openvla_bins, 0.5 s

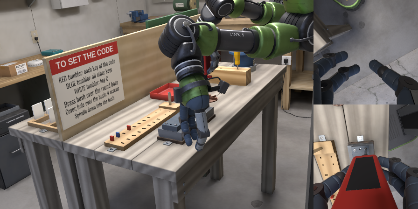R 167 -129 1183, 10 93 35, 83 12 -55, 35, tips 0 -26 144, 12 26 146, -12 26 146. L 89 83 739, 10 93 34, 28 30 -91, 24, tips 0 14 145, 12 -38 146, -12 -16 146. Base. Camera 490, -10 -93 -34

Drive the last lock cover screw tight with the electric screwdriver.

128 129 129 128 128 128 41 128 128 128 128 128 128 128 128 128 128 128 128 128 128 128 50 128 128 128 128 128 128 128 128 128 128 128 128
